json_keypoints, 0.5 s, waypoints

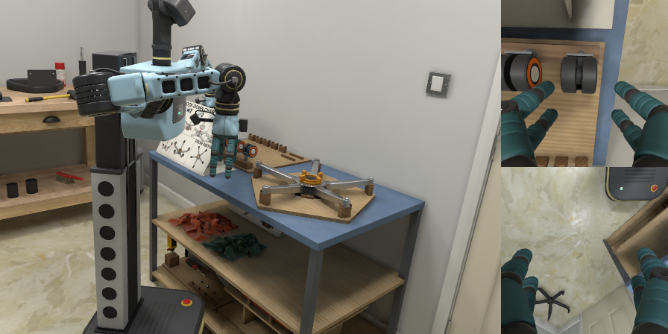R 323 -400 1060, 0 0 -100, 0 100 0, 112, tips 19 -66 131, 19 66 131, -19 66 131, -19 -66 131. L 99 777 909, -1 0 -100, -70 71 1, 65, tips 19 41 131, 19 -41 131, -19 -41 131, -19 41 131. Base. Camera 439 -1437 1398, -4 95 -31, 99 7 7
{"right": {"points": [323.4, -400.0, 1179.7, 323.2, -465.9, 1059.8, 323.2, -334.2, 1059.7], "thumb": [18.6, -65.9, 131.2], "index": [18.6, 65.7, 131.2], "middle": [-18.6, 65.7, 131.2], "ring": [-18.6, -65.7, 131.2]}, "left": {"points": [100.3, 776.1, 1029.4, 69.2, 807.1, 909.8, 129.1, 746.3, 909.0], "thumb": [18.9, 40.6, 130.8], "index": [18.6, -40.9, 130.9], "middle": [-18.6, -40.8, 131.2], "ring": [-18.6, 41.2, 130.7]}, "base": [0.0, 0.0, 0.000]}

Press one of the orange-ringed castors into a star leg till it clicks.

{"right": {"points": [323.2, -399.8, 1179.9, 323.1, -465.7, 1059.9, 323.1, -334.0, 1059.8]}, "left": {"points": [103.7, 767.4, 1002.5, 72.2, 799.6, 883.3, 131.3, 736.9, 881.8], "thumb": [18.9, 40.8, 130.8], "index": [18.6, -41.5, 130.9], "middle": [-18.6, -41.1, 131.2], "ring": [-18.6, 41.5, 130.7]}, "base": [0.1, -0.1, 0.000]}
